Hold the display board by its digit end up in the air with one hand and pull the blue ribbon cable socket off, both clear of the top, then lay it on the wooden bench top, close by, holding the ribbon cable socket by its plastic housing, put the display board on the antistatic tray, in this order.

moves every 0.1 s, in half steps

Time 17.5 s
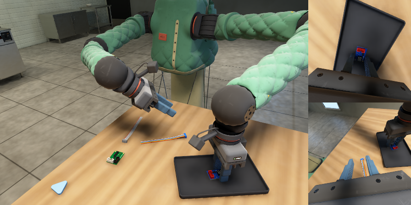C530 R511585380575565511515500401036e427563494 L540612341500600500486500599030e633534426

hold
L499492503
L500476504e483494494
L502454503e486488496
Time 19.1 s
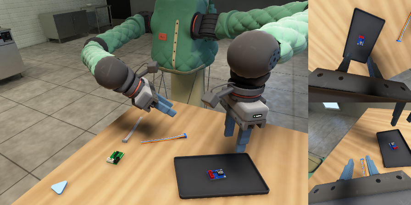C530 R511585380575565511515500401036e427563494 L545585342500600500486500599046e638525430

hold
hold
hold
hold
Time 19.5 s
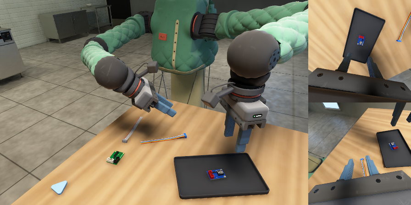C530 R511585380575565511515500401036e427563494 L545585342500600500486500599046e638525430

done
